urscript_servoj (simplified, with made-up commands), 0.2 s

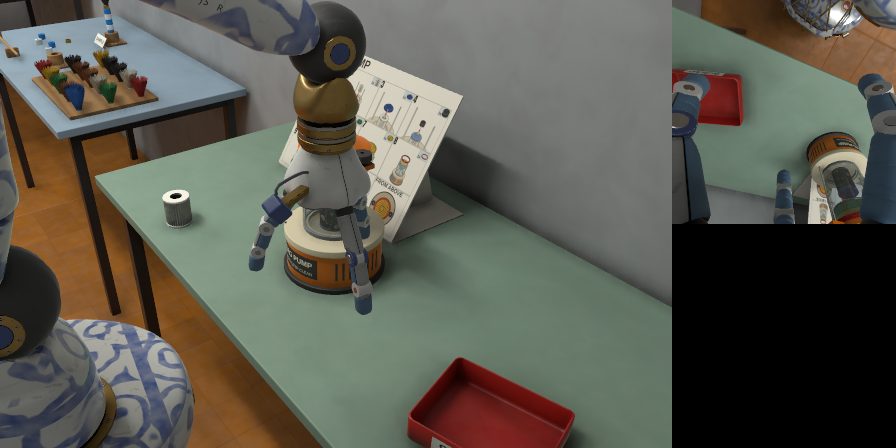R joints 4 0 -3 119 0 61 -97, 394 -41 247, 0 0 -100, 0 100 0, 142, tips 0 -82 147, 71 41 147, -71 41 147. Torso joints 464. Base. Camera 126 -560 665, 40 75 -53, 88 -47 0
servoj([0.0770, -0.0041, -0.0450, 2.0750, -0.0006, 1.0706, -1.6925])
rq_move(0)
set_thumb([0.000, -0.082, 0.147])
set_index([0.071, 0.041, 0.147])
set_middle([-0.071, 0.041, 0.147])
set_torso([0.464])
set_base([0.000, 0.000, 0.0000])

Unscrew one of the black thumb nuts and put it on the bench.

servoj([0.0736, -0.0002, -0.0415, 2.0728, -0.0024, 1.0700, -1.6848])
set_base([0.005, 0.011, 0.0000])
